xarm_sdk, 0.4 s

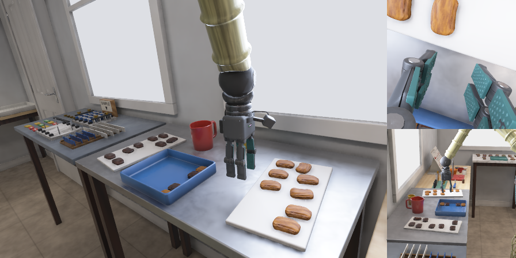R 678 -378 75, -4 0 -100, -99 -16 3, 50. Base. Camera 193 -710 391, 67 68 -32, 68 -73 -12
arm.set_servo_cartesian([677.6, -378.2, 74.8, 178.1, 0.5, -80.6])
arm.set_gripper_position(383)
base.move(0.0, 0.0, 0.0)

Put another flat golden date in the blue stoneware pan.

arm.set_servo_cartesian([714.3, -436.0, 59.5, 180.5, 0.1, -76.3])
base.move(0.1, 0.0, 0.0)
